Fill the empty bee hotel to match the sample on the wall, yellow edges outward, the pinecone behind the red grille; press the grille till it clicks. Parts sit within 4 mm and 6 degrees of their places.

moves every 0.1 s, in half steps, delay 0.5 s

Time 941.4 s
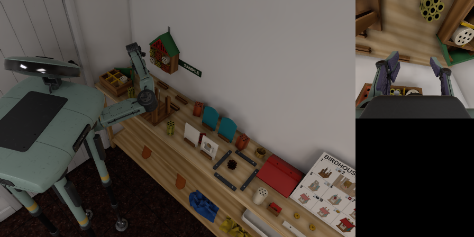C547 R460752579514594530412497548071e477718479

R587500463503538503500e505502469
R585502462503540503500e503502473
R583504463503538503500e504502477
R583508463503538503500e503502479
R580510464501538503500e502504486
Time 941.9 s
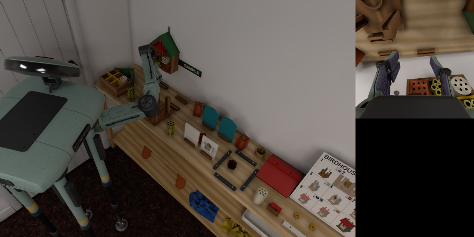C547 R486749569521594528437492577071e480717466

R580512464498540504500e500502491
R581512462498540504500e500498500
R581514462496538500500e498498504
R576516462494536499500e500500511
R578518463492538499500e498498519
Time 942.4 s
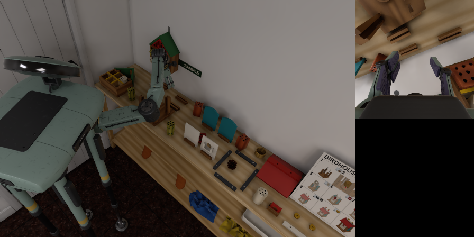C547 R505750560526594522464488592071e481718461

R575518466493538497500
R575520466489536495500
R576522464489536495500
R571530469490534493500
R566536471492528494500
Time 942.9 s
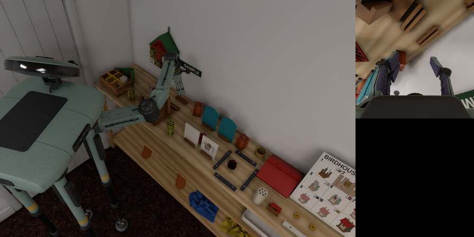C547 R526754550529595509498491600071e481718461

R547534479494518495500
R527526488497508497500
R510514498
R503506499499500497500
hold
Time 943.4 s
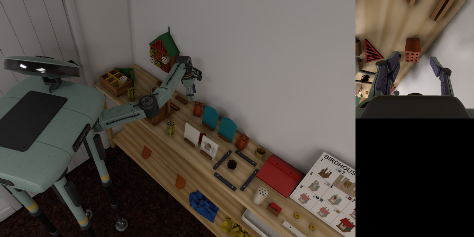C547 R545760541532594491529499596071e480720470

hold
R503508499500500500491
R505516498e499500497
R511528496502500501500
R514534493
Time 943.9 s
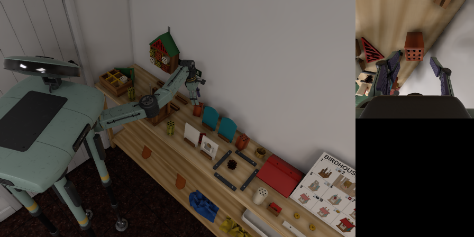C547 R550765539533593487535501594071e480723473

R511532494
R508524497
hold
hold
hold
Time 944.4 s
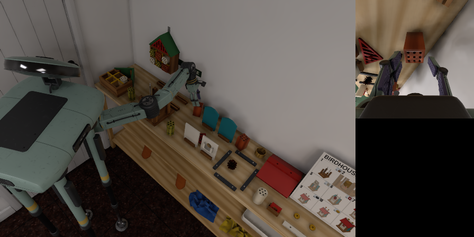C547 R552769538533593487535500594062e480723473

R500500500501500498460
R500500500501500498460
R500500500500500500460
R500500500500500500460
R500500500500500500490
R500500500500500500490
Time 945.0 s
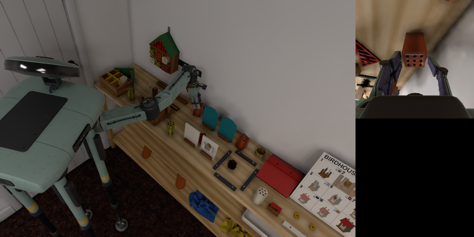C547 R554773538533594488535500594062e481726472

R500500500500500500490
hold
hold
hold
hold
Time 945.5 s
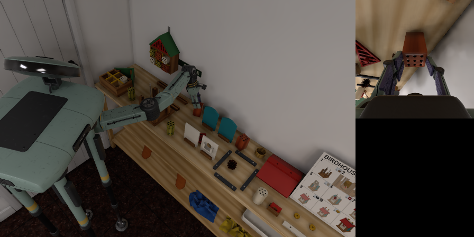C547 R553773538534593488535500594052e481726472

R500488500
R497470501500498500500
R486442507502494501500
R470422513505490502500
R445416524512484503500e497456472
R426422532515478505500
R415434538516474503500
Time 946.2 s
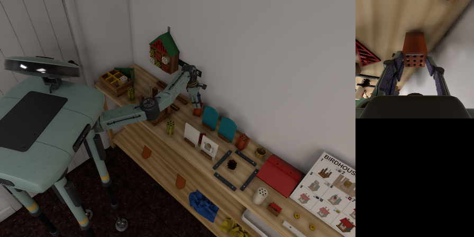C547 R553772538534593488535500594052e481726472

R409442540516474503500
R404448542516472503500e500484467
R401448543514472502500e497482477
R399452544510472502500e495484487
R398456542507474503500e495484502
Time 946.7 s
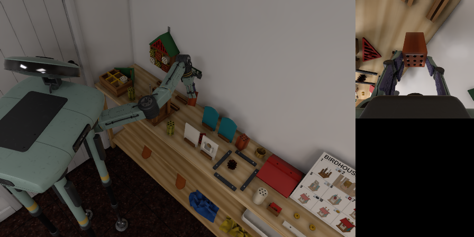C547 R541753543533594501522492597052e480718466

R395458543505474502500e493484510
R395458543504474502500e492482518
R393464542500474500500e491482525
R392470539499474502500e491482529
R388478539497474501500e490484533
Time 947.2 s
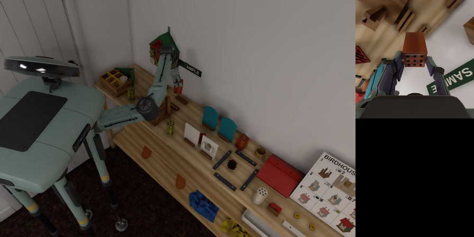C547 R516740554530593519498480598052e480713459

R388484535497474501500e489486534
R389492531498474499500e489490534
R387496530498474499500e488490536
R386500528496474498500e487490543
R385504525495474498500e484488545
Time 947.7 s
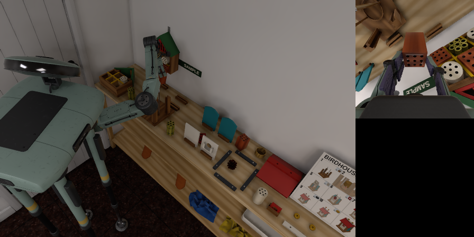C547 R489731564524593527476479595052e478709463

R388510524495474496500e480488548
R387512526494476493500e476488553
R387514526495476491500e471486559
R387518526494476489500e465484563
R388524524492476488500e461486566
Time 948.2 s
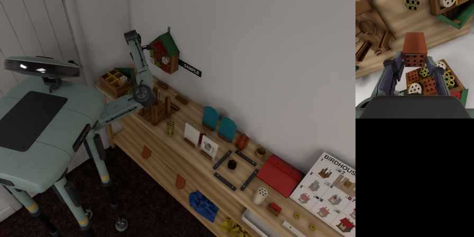C547 R460729572519594529454482587052e474705473

R393530522492478488500e459490567
R410544519493480490500e465498557
R432556515497486492500
R458552510498492495500
R481538503498496499500
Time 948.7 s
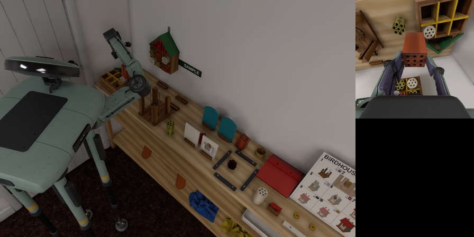C547 R430733578521594528435492576051e467702488

R496518500
R500506500
R500500500
hold
R501500498
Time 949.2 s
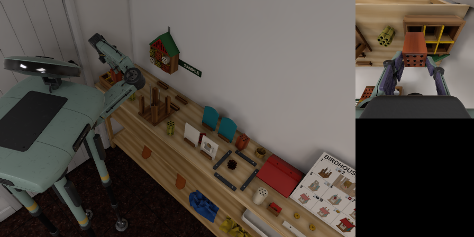C547 R412745582525593527426500567052e459702501

R500512496
R501524494503500499500
R500528496
R501520498e503504497
R500514504e499500502
R500510509
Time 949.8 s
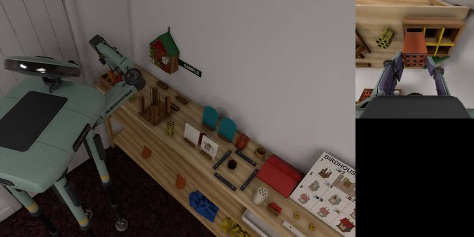C547 R412747582524593526426500567052e460703502

R499512508
R499516502
R501526498
R502534496
R501544498
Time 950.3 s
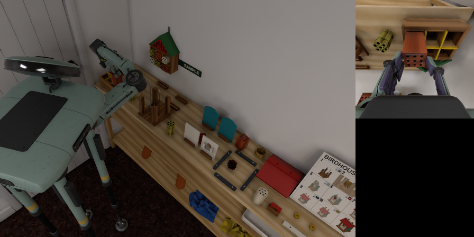C547 R412753582524593527426500567052e461705502

R498550499e505518502
R498550499e505518504
R500544500e505518504
R500532500e503512503
R500522500
